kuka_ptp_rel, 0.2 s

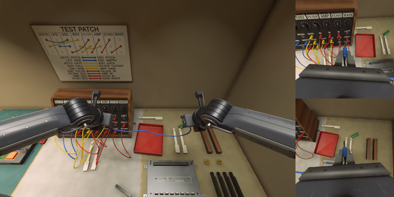R joints 74 13 96 124 124 -43 41, 430 -185 264, 52 9 -85, 17 -99 0, 12. L joints 68 23 97 123 115 -53 48, 434 177 265, 52 -9 -85, -18 -98 0, 12. Torso joints 546. Base. Head 0 42. Camera 56 -4 746, 74 0 -67, 0 -100 0

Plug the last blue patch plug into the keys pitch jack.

R: PTP_REL {A1 -0.24, A2 -0.19, A3 -0.06, A4 0.03, A5 0.07, A6 -0.01, A7 0.18}
R: GRIP(0.0)
L: PTP_REL {A1 0.45, A2 0.13, A3 0.31, A4 0.06, A5 -0.03, A6 0.02, A7 -0.14}
L: GRIP(0.0)
SET_base({forward -6.3, left 25.3, turn_left -0.05})
